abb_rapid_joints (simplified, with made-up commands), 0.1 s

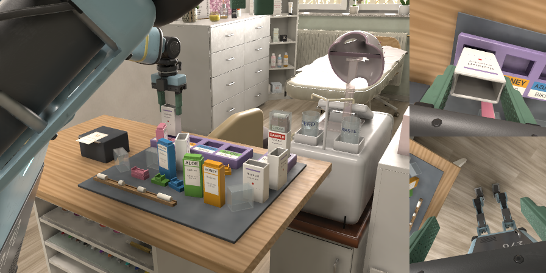R joints 154 -2 -83 55 -57 115 -112, 431 33 506, 0 0 -100, 0 -100 0, 110. L joints -33 109 21 38 126 -76 3, 372 791 131, 0 0 -100, 73 -68 0, 58. Torso joints 436. Base. Camera 288 -479 534, 14 92 -37, 99 -17 -4
T_ROB_R: MoveAbsJ [153.7,-2.3,-82.9,55.2,-57.0,115.1,-112.3], v10, fine, tool0;
T_ROB_R: g_MoveTo 110.0;
T_ROB_L: MoveAbsJ [-33.2,108.9,20.6,38.3,126.4,-76.4,3.5], v10, fine, tool0;
T_ROB_L: g_MoveTo 57.8;
Set_torso [436.3];
Set_base [0.0,0.0,0.0];

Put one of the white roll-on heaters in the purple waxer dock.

T_ROB_L: MoveAbsJ [-35.6,109.1,21.5,37.8,127.7,-75.4,3.1], v100, fine, tool0;
T_ROB_L: g_MoveTo 55.0;
Set_base [0.1,-0.3,0.0];
